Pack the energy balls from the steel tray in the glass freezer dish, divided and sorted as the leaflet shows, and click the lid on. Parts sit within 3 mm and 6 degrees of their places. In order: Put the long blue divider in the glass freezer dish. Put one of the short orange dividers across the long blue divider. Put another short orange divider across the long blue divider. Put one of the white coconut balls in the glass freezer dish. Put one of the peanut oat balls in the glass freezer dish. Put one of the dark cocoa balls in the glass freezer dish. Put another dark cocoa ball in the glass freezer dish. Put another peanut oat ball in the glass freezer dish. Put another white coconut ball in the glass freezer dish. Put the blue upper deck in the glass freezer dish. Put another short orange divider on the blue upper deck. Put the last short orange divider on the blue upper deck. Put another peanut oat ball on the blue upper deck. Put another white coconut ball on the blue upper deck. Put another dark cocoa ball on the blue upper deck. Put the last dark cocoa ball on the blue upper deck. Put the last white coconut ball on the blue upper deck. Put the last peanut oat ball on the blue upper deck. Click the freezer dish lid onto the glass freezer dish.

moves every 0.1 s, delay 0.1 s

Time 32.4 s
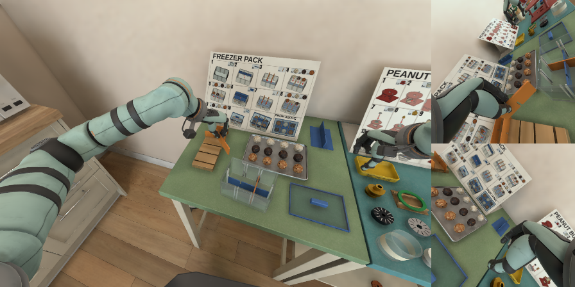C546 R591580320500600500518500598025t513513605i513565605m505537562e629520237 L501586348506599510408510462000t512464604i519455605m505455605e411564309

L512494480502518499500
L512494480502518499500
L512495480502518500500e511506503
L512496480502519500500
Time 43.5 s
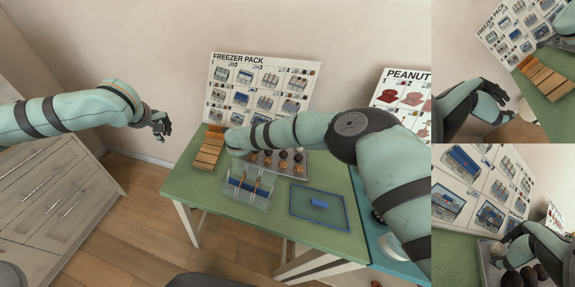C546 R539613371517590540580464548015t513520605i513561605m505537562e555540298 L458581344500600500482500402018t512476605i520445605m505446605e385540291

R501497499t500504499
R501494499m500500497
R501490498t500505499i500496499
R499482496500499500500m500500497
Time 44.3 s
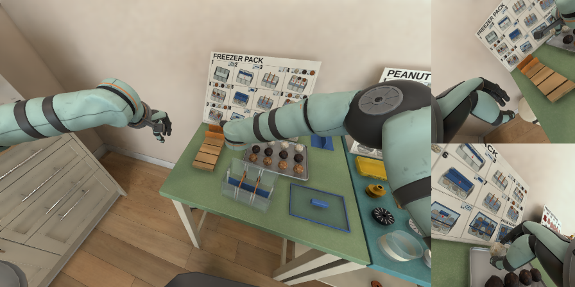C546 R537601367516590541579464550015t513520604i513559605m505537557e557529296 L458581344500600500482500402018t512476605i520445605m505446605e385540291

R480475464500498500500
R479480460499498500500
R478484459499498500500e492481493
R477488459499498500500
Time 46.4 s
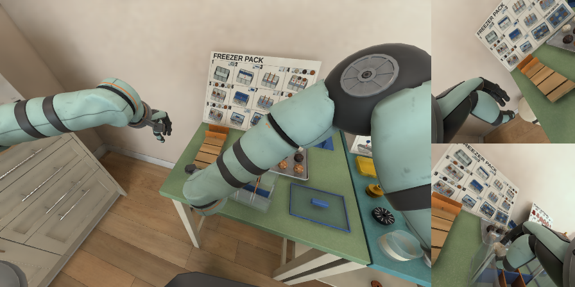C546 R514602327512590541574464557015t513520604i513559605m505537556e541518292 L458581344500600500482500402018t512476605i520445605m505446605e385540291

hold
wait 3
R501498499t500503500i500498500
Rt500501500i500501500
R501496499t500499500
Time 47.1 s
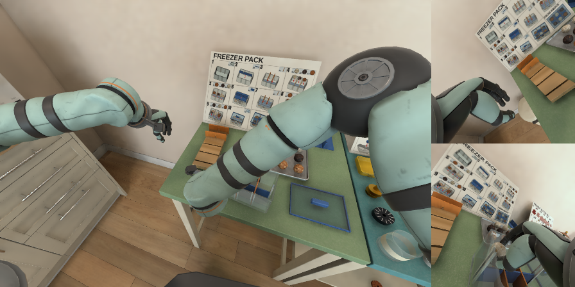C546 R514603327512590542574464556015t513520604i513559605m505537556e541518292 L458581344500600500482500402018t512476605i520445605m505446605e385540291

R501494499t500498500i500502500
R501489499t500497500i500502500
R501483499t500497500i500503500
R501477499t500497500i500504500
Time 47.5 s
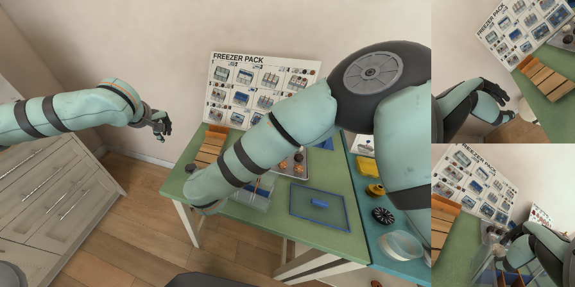C546 R514601327512590542574464557018t513518605i513561605m505537556e542516292 L458581344500600500482500402018t512476605i520445605m505446605e385540291

R502474499499501500500t500497500m500500501
R508476503497503499500t500497500m500500503
R517482509495506499500m500500504
R528493516494510499500i500501500m500500504
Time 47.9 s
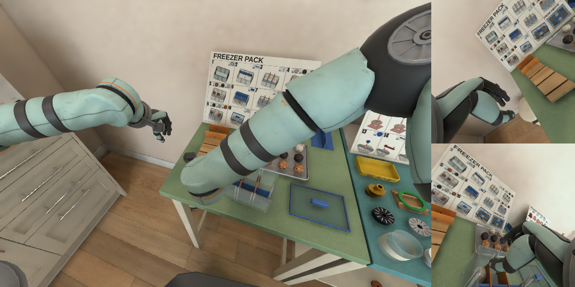C546 R516591328513591540575465556023t512515605i513564605m505537557e545509289 L458581344500600500482500402018t512476605i520445605m505446605e385540292

R537503522492512498500m500500503
R541511524491512498500e523516509
R540518523491512499500
R536523520492512499500m500500501
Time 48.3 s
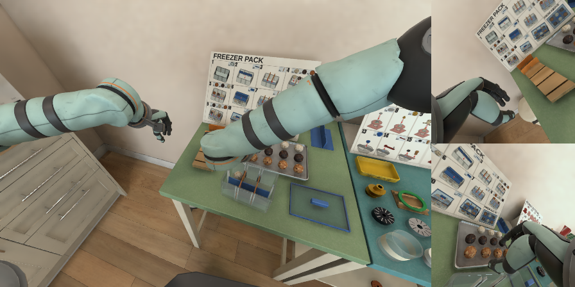C546 R530592337520594526583469547024t512514604i513565605m505537562e554511291 L458581344500600500482500402018t512476605i520445605m505446605e385540291

R530526516493511498500
R519524509495508499500
R508519503497504499500
R502510500
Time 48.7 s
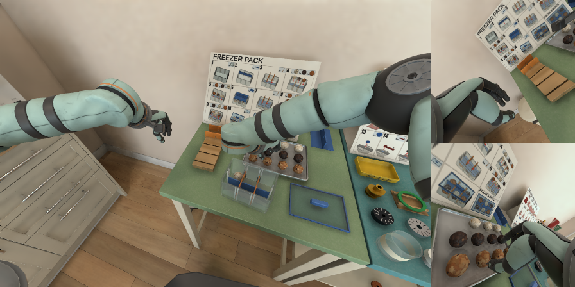C546 R542602343525596512589472536025t512514604i513565605m505537562e558522295 L458581344500600500482500402018t512476605i520445605m505446605e385540291

R500502499501501500500
hold
hold
R501511499t500503500i500498500
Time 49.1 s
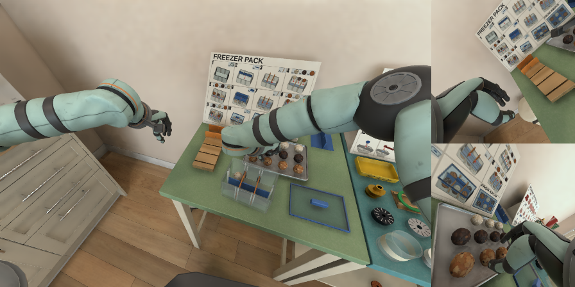C546 R543606344526596510590472534025t512513604i513565605m505537562e557524296 L458581344500600500482500402018t512476605i520445605m505446605e385540291

R500522499t500505500i500495500
R500517499
R500506499t500505500i500496500
Rt500504500i500496500
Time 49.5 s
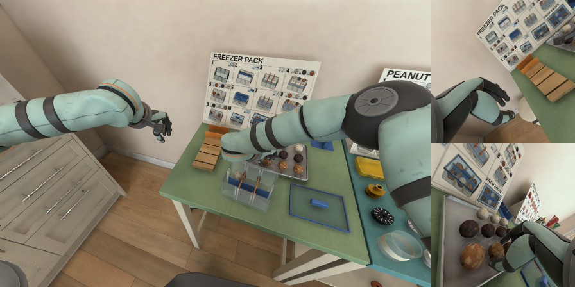C546 R543613344526596510590472534019t513517605i513562605m505537562e556530297 L458581344500600500482500402018t512476605i520445605m505446605e385540291

R501499498t500504500i500496500
Rt500502500i500499500
Rt500503499i500498499m500500499
Rt500505499i500496499m500500497
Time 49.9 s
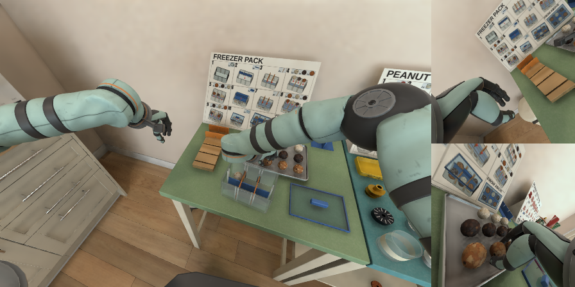C546 R543614344526596510590472534016t513520605i513560605m505537562e556530297 L458581344500600500482500402018t512476605i520445605m505446605e385540291

R501498499t500506499i500494499
R501494499m500500497
R501489498m500500497
R500481497
R499473495m500500497
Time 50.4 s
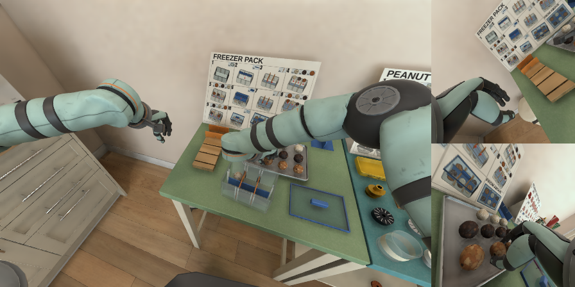C546 R543612344526596510590472534015t512520605i513559605m505537559e556528296 L458581344500600500482500402018t512476605i520445605m505446605e385540291

R497465488e505475494
R495461479500501500500
R492464470499502500500
R489470463499502500500
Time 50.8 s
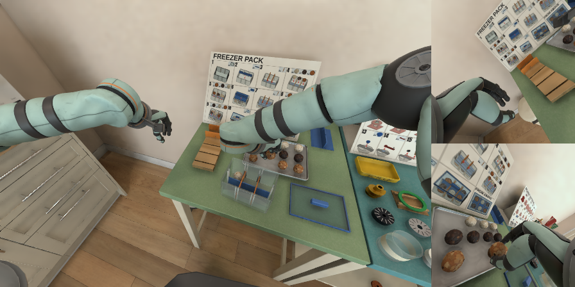C546 R542598339526596510590472534015t512520605i512559605m505537556e558516293 L458581344500600500482500402018t512476605i520445605m505446605e385540291

R488479459
R488488461500502500500
R492498470
R495504481
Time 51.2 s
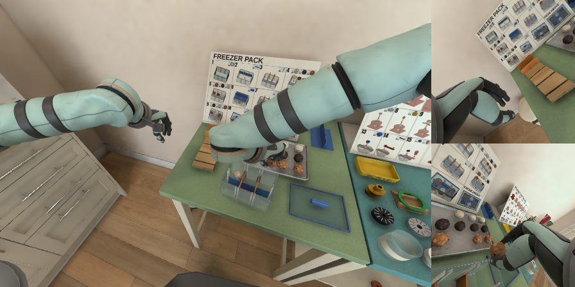C546 R537588323526596510591472532015t512520605i512559605m505537556e557506289 L458581344500600500482500402018t512476605i520445605m505446605e385540292

R498504490
hold
hold
hold
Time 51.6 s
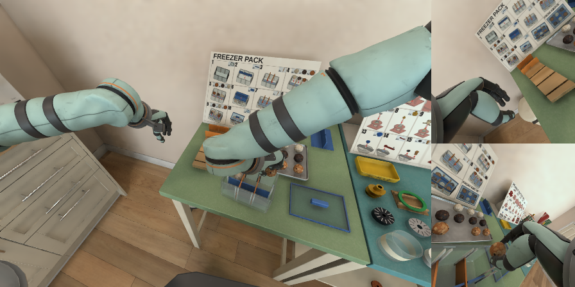C546 R535590318526596509591473531015t512520605i512559605m505537556e556507289 L458581344500600500482500402018t512476605i520445605m505446605e385540291

R500509498
R500520498e499520509
R500525499
R500526499
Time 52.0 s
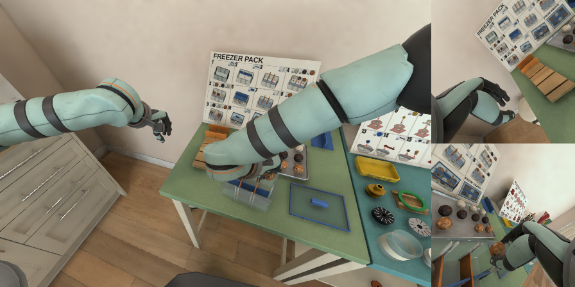C546 R535596318526596509591473531015t512520605i512559605m505537556e555510291 L458581344500600500482500402018t512476605i520445605m505446605e385540292

R501521499500500500500
R501515498
R501507498
hold
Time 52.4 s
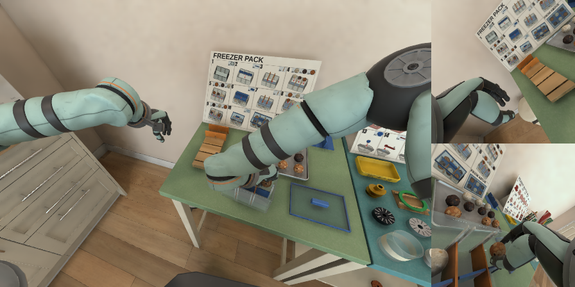C546 R535605317526596509591472531015t512520605i512559605m505537556e554518294 L458581344500600500482500402018t512476605i520445605m505446605e385540291

R501499499
Rt500504499i501497500
Rt500503500
Rt500501500i500499500
R501497499t500499500i499500500
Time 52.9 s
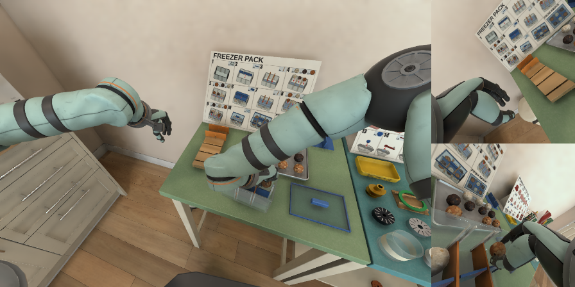C546 R535605318526596509591472531015t512521605i513560605m505537556e554519294 L458581344500600500482500402018t512476605i520445605m505446605e385540291

R501496499t500499500i499501500
R501494499t500498500i500502500
R501487498t500498500i500503500
R501480498t500494500i500506500m500500501
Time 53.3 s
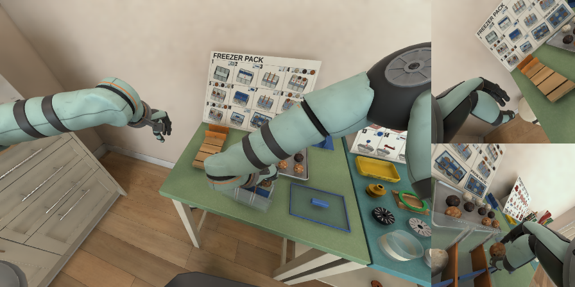C546 R535604318526596509591472531017t512519605i512560605m505537556e554518294 L458581344500600500482500402018t512476605i520445605m505446605e385540291

R501473499i500507500m500500504
R501470500i500507500m500500505
R504475506501499503500i500502500m500500505
R507484514502497506500i500499500
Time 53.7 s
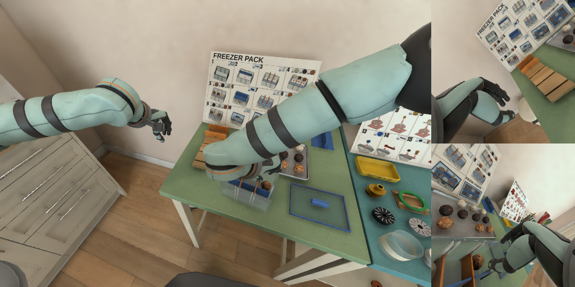C546 R535593318526596509591473531025t512514605i512566605m505536559e555509291 L458581344500600500482500402018t512476605i520445605m505446605e385540291

R511495525504495509500m500500502
R514503534505494511500e533510502
R516510538505493512500e536517503
R517514538506493513500e536523503
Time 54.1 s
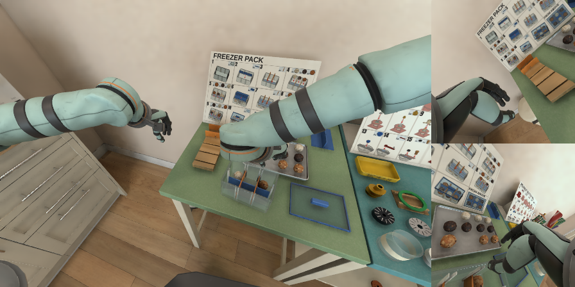C546 R538591329513598515592483536026t512513605i512566605m505536562e566509290 L458581344501600500482500402018t512476605i520445605m505446605e385540291

R516517537506493513500
R515519536506492513500
R514520533506493513500
R513521528506494511500
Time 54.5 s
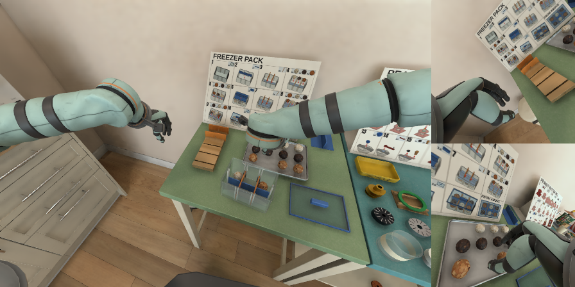C546 R543597344495598521590495544026t512513605i512566605m505536562e580519291 L458581344500600500482500402018t512476605i520445605m505446605e385540291

R509519518504496508500
R505515508503497505500
hold
R500501499
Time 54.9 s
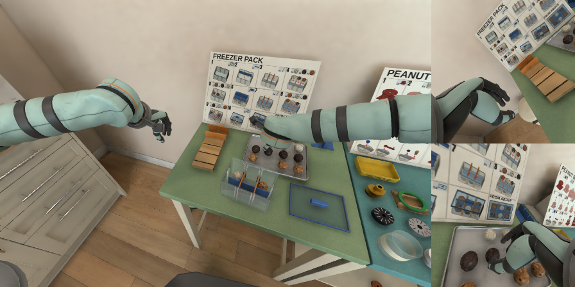C546 R547607355479594526586505551026t512513605i512566605m505536562e587529291 L458581344500600500482500402018t512476605i520445605m505446605e384540291

hold
hold
R500509499t500503500i500497500
R500518499t500506500i500495500
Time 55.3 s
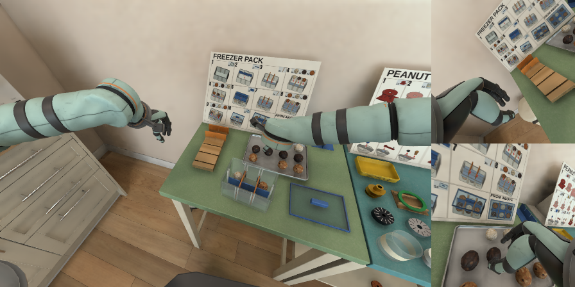C546 R547607355478594527586505552026t512513605i512566605m505536562e588529291 L458581344500600500482500402018t512476605i520445605m505446605e385540291

R501514499i500495500
R501506499t500506500i500494500
Rt500505500i500494500
Rt500500499i500497500
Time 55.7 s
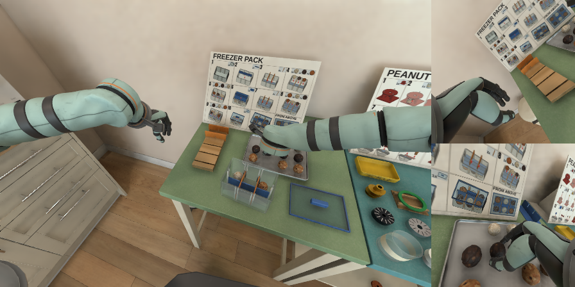C546 R547613355478594527586505552018t512518605i513561606m505536562e587533292 L458581344500600500482500402018t512476605i520445605m505446605e385540291

Rt501504499i501496499
Rt501506498i501494498m500500498
Rt501508499m500500497
Ri500495499
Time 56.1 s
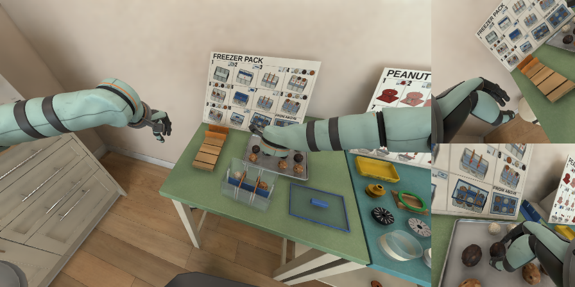C546 R547613355478594527586505552017t512518604i513559605m505536562e587533292 L458581344500600500482500402018t512476605i520445605m505446605e385540291

R500495499m500500497
R500489498t500506499m500500497
R500481496500503500500i501494499
R498473494500505500500
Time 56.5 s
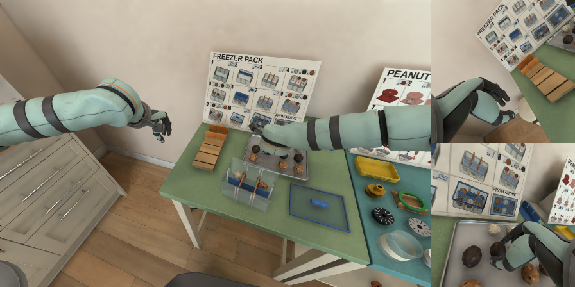C546 R547612355478594527586505551016t513520605i512560605m505536558e587532291 L458581344500600500482500402018t512476605i520445605m505446605e385540291

R492467487500507500500
R486464478500508500500
R481467471500509500500
R477472466499510500500
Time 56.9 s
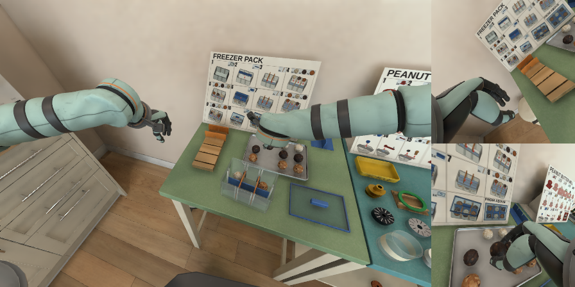C546 R544599350481594529590505543016t512520604i513560605m505536557e585522290 L458581344500600500482500402018t512476605i520445605m505446605e385540291

R475479463499510500500
R474485461499510500500
R474491461499509500500
R476496464499508500500
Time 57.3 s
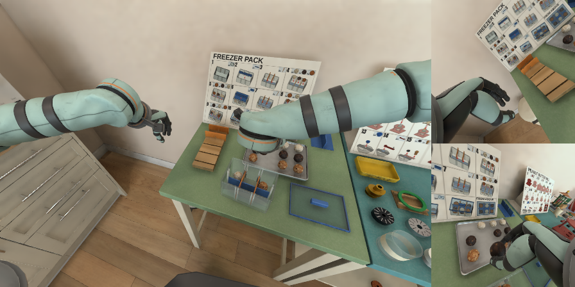C546 R533589335485594532596506529016t512520604i513560605m505536557e577513290 L458581344500600500482500402018t512476605i520445605m505446605e385540291

R483501473500506500500
R489504482500504500500
R495503491499503500500
hold
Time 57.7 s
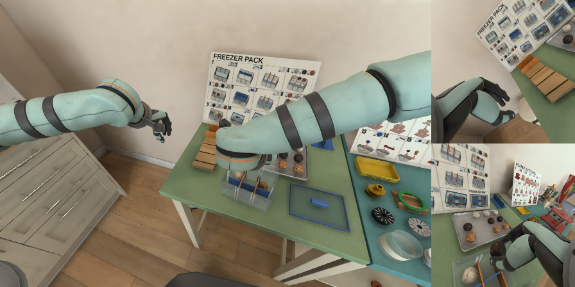C546 R525590323488594533598505520016t512520604i513560605m505536557e570512291 L458581344500600500482500402018t512476605i520445605m505446605e385540291

hold
hold
R500510498
R500522498
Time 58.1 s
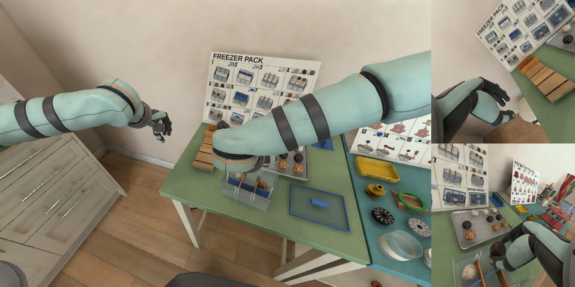C546 R525590323489594532598505519016t512520604i513560605m505536557e569513291 L458581344500600500482500402018t512476605i520445605m505446605e385540291

R500528499500499500500e496525509
R501528499
R501523499
R501515499
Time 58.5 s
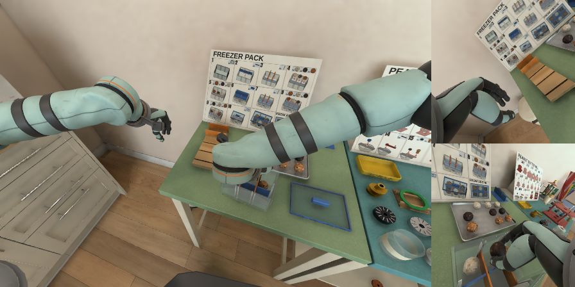C546 R525600322489594532598505519016t512520604i513560605m505536557e567520294 L458580343500600500482500402018t512476605i520445605m505446605e385539291

R501508498t501505499i500495499m500501499
Rt501504499i500496499
Rm500501500
Rm500500501
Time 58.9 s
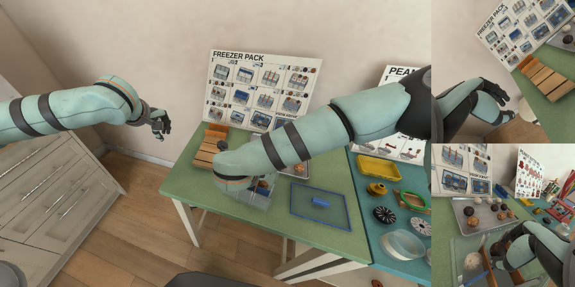C546 R525605322489594532598505519016t513519604i512559605m505537556e566523295 L458580343500600500482500402018t512476605i520445605m505446605e385539291

Rt501504500i501497500
Rt500501500i500499500m500499500
R500497499t500499500i500501500m500500499
R501496499i500501500
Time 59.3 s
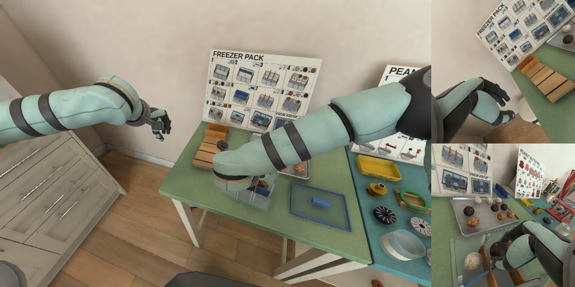C546 R525605322488594532598505519017t513519605i513560605m505537557e566523295 L458580343500600500482500402018t512476605i520445605m505446605e385539291

R501494499t500498500i500502500
R501488499t500497500i500503500
R501481499t500496500i500505500
R501474499i500505500
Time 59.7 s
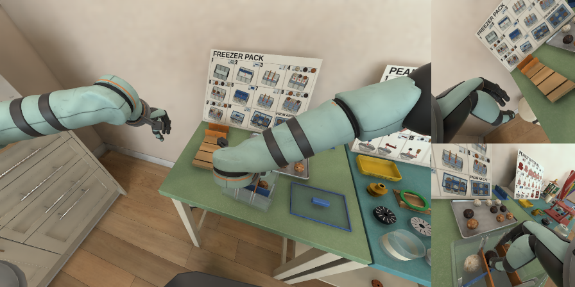C546 R525603322488594532598506519019t513517605i512561605m505537556e567521294 L458580343500600500482500402018t512476605i520445605m505446605e385539291

R502471500i500505500
R507475504496499500500i500502500m500500502
R514482510492497500500t500499500m500500504
R522491518488495499500i500499500m500500505
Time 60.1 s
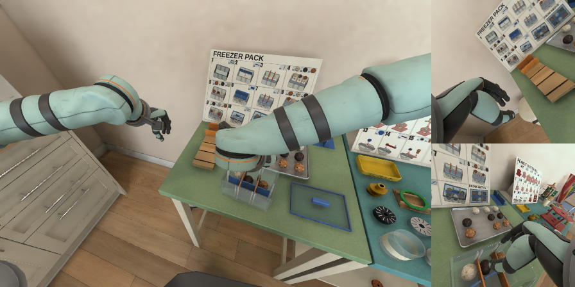C546 R526592323488595530598506520025t513514605i512566605m505537556e570514291 L458580343500600500482500402018t512476605i520445605m505446605e385539291

R528498524486495499500m500500504
R531503526485495499500m500500503
R531507526485494499500
R531509525486494500500
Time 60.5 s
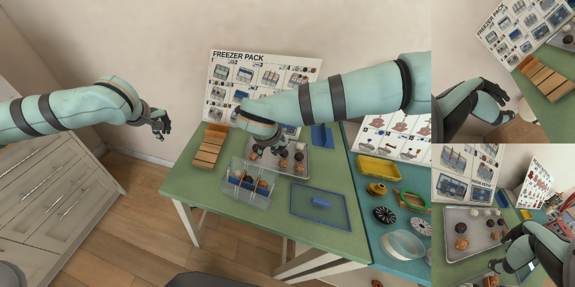C546 R538591333488599505596510526025t513513605i512565605m505537561e577513290 L458580343500600500482500402018t512476605i520445605m505446605e385539291

R530510525486494500500
R530512525485494499500
R529514524485494499500
R526515522487494499500
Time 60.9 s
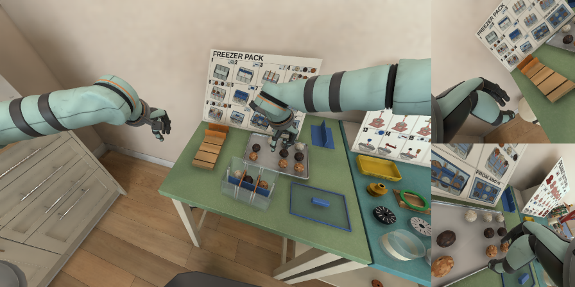C546 R551597344489598481593516531025t513513605i512565605m505537562e578519291 L458580343500600500482500402018t512476605i520445605m505446605e384539291

R523516519488494499500
R515515512492496499500
R507513505496498499500
R503507501
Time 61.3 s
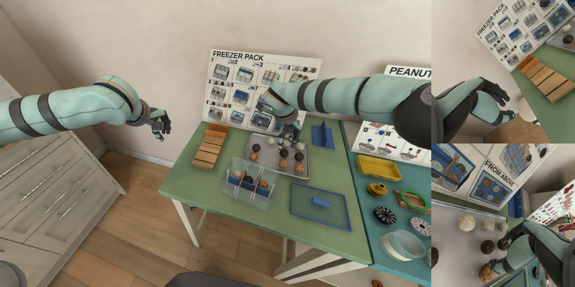C546 R559603351492593465592521534025t513513605i512565605m505537562e573528295 L458580343500600500482500402018t512476605i520445605m505446605e384539290

hold
hold
hold
hold
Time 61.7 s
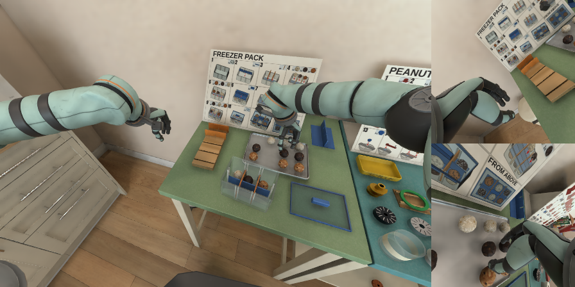C546 R560605352493593464591521535025t513513605i512565605m505537562e572531295 L458580343500600500482500402018t512476605i520445605m505446605e385539291

R500511498t500505500i500495500
R500521498
R501516499t500505500i500495500
R501506499t500505500i500495500
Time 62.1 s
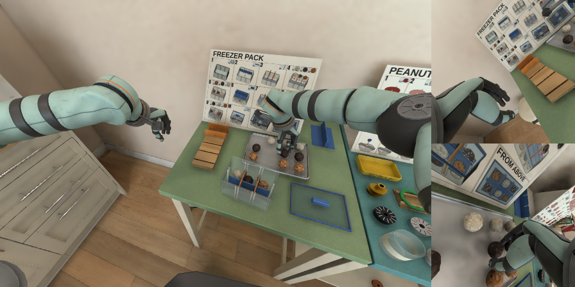C546 R560610352493593464591521535021t513516605i512562605m505537562e571534296 L458580343500600500482500402018t512476605i520445605m505446605e385539291

R501501498t500504500i500495500
Rt500504500i500495500
Rt500502499i500498499
Rt500505499i501495499m500500498
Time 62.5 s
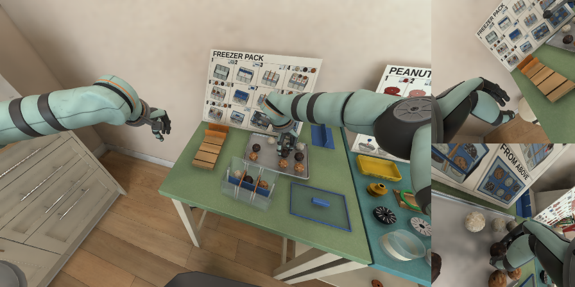C546 R560612352493593464591521535016t513519605i512559606m505537562e571535296 L458580343500600500482500402018t512476605i520445605m505446605e385539291

Rm500500497
R501498499t501507499i501494499
R500494498m500500497
R500490498t501506499
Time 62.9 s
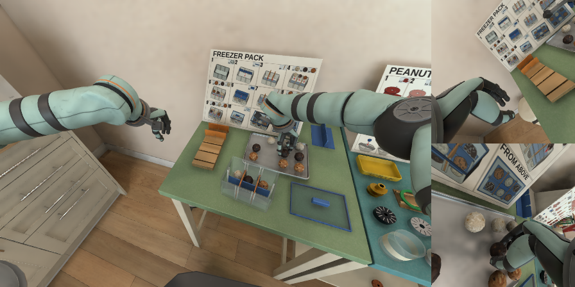C546 R560612352493593464591521535015t513520604i513558605m505537559e571535296 L458580343500600500482500402018t512476605i520445605m505446605e385539291

R498481496500501500500m500500497
R495472492500502500500
R487467484500503500500
R478466476499504501500
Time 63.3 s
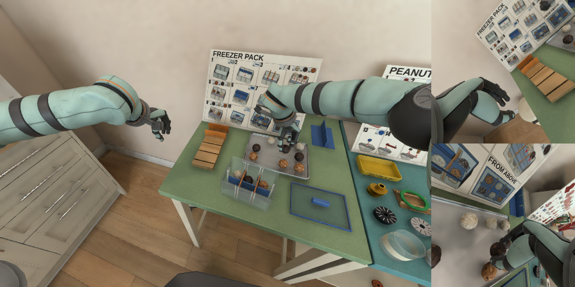C546 R558603349492593465592520533015t513520605i513558605m505537556e572529295 L458580343500600500482500402018t512476605i520445605m505446605e384539290

R472470471499504501500e499478495
R469475467499504500500e497482496
R467481465499504500500
R466486464499504500500
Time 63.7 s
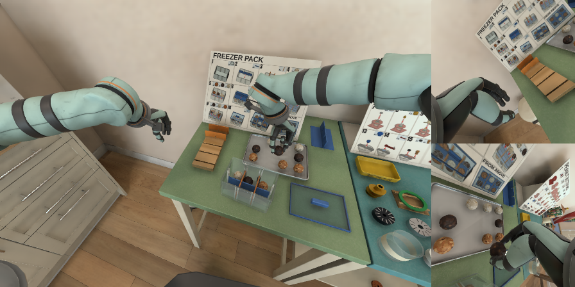C546 R545592337490593465594521528015t513520605i513558605m505537556e573519293 L458581344500600500482500402018t512476605i520445605m505446605e385540291

R465488464499504500500
R464491463499504500500
R465495464499504501500
R468498467499504501500
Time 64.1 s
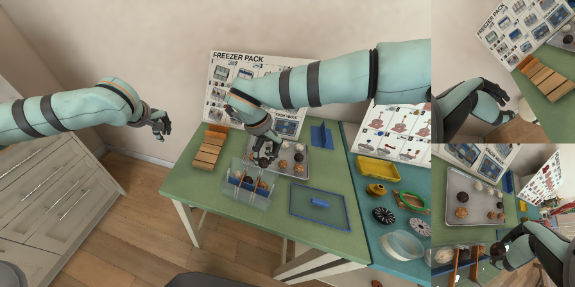C546 R529588322488593466595520523015t513520605i513558605m505537556e569513291 L458580344500600500482500402018t512476605i520445605m505446605e385540291

R476502475499503500500
R485505483500502500500
R493503491
R499500496499501501500
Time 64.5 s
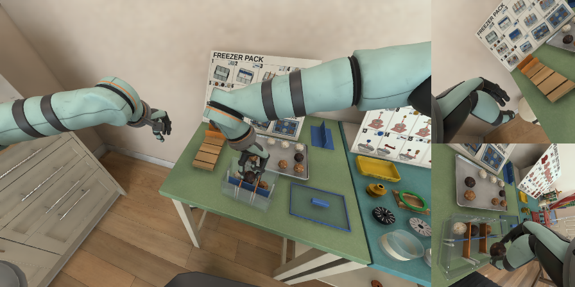C546 R521589313487593466596520519015t513520605i513558605m505537556e565514292 L458580344500600500482500402018t512476605i520445605m505446605e385540291

R501499498
hold
R501500499
R500510499
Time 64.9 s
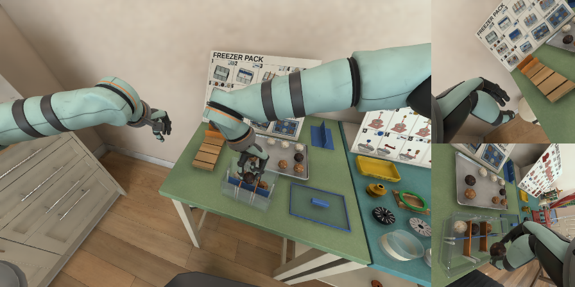C546 R520590312486593466596521518015t513520605i513558605m505537556e564515292 L458580344500600500482500402018t512476605i520445605m505446605e385540291

R500521499
R500527500
R501528499
R501523498
